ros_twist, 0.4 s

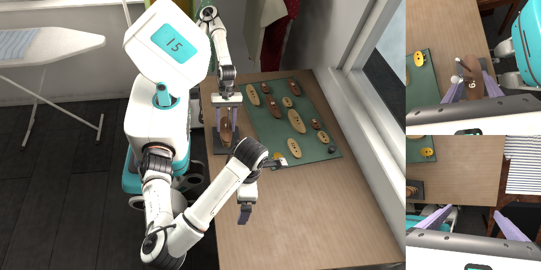R 321 -339 1092, 0 0 -100, 0 -100 0, 128. L 299 80 903, 1 -39 -92, -100 -3 0, 55. Base. Camera 227 -668 1866, -3 59 -80, 100 2 -2

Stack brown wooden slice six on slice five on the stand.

right_twist: {linear: {x: 0.000, y: 0.000, z: 0.000}, angular: {x: 0.00, y: 0.00, z: 0.00}}
right_gripper: {position: 0.128}
left_twist: {linear: {x: 0.000, y: 0.000, z: 0.000}, angular: {x: 0.00, y: 0.00, z: 0.00}}
left_gripper: {position: 0.068}
cmd_vel: {linear: {x: 0.000, y: 0.000}, angular: {z: 0.000}}
